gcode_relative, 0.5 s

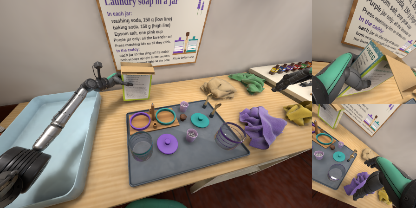R 398 -391 282, 0 1 -100, 97 25 0, 96, tips 15 -12 123, 21 106 124, 4 106 125, -13 107 122, -28 104 102. L 692 188 143, 27 -86 -42, -95 -31 1, 49, tips 14 -14 125, 20 -77 125, 3 -78 125, -13 -78 121, -27 -78 109. Base. Head 3 37. Camera 144 5 497, 71 4 -70, 5 -100 -1

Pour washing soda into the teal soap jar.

T2 G91 G1 X0.6 Y-0.1 Z68.1 A0.0 B0.0 C0.0 S33.6
